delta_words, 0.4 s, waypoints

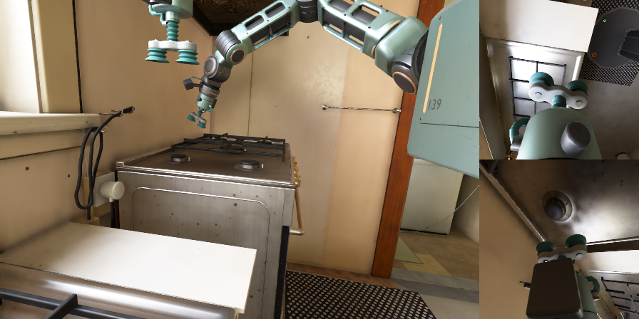R -147 49 847, -37 91 20, 81 42 -41, 40. L -97 -61 359, -3 100 7, 96 5 -29, 40. Camera 304, 1 20 98, 100 -5 0

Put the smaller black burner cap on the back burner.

done
